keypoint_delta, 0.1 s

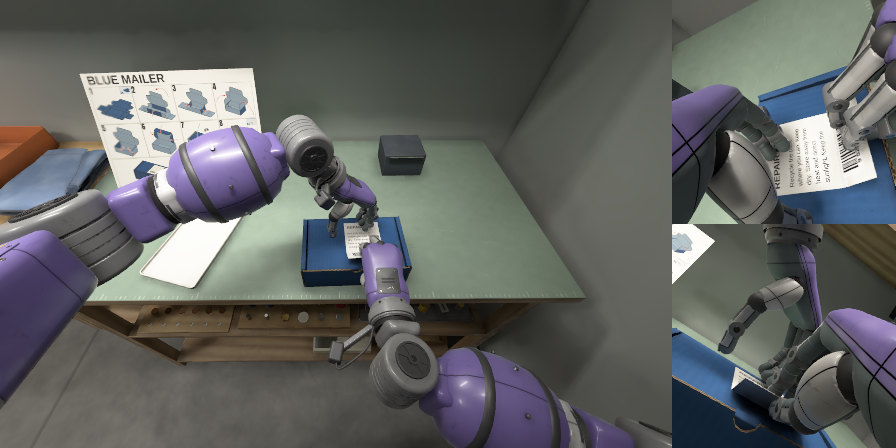R 62 428 278, -2 72 70, 0 -70 72, 0, tips 14 42 123, 23 52 125, 6 53 125, -10 44 56. L 29 423 343, -13 99 -7, -90 -15 -41, 57, tips 15 -11 124, 21 -83 125, 4 -83 125, -13 -84 122. Base. Head 0 50. Camera 518, 0 77 64, 100 0 0

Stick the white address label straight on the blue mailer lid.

R500500500500501501500501501t500514494i498493497m500494497r500500500 L501510499497499499505500503t500500500i500500500m500500500r500499500 B500500500
